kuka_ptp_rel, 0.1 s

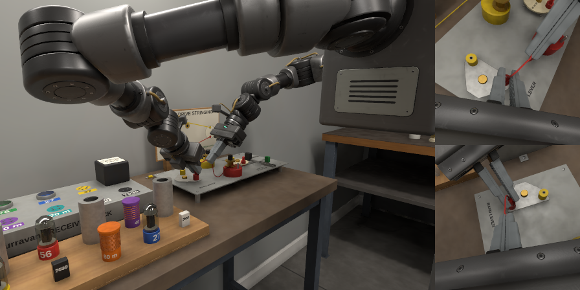R joints 82 10 -105 95 -30 -7 -96, 491 124 95, 7 70 -71, 100 -10 0, 0. L joints 73 54 -100 112 -26 -4 -112, 504 175 70, 27 -67 -69, -93 -37 -1, 9. Torso joints 777. Base. Camera -110 659 309, 71 -67 -21, -68 -73 0

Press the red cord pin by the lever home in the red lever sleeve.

R: PTP_REL {A1 0.02, A2 0.01, A3 0.01, A4 0.10, A5 -0.01, A6 -0.08, A7 0.03}
L: PTP_REL {A1 0.30, A2 0.13, A3 0.11, A4 0.35, A5 -0.28, A6 -0.06, A7 0.31}
L: GRIP(0.0)
